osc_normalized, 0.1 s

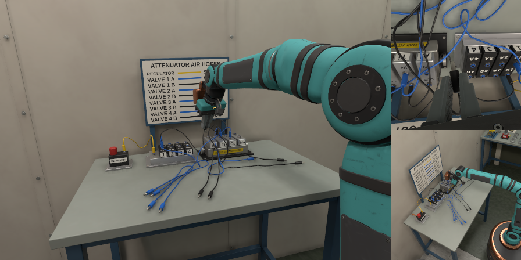R 775 15 182, 49 8 -87, -19 98 -2, 11. Camera -80 308 380, 93 -27 -24, -29 -96 -4

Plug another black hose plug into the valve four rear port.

[0.163, 0.048, 0.001, 0.015, -0.109, -0.023, 1.00]
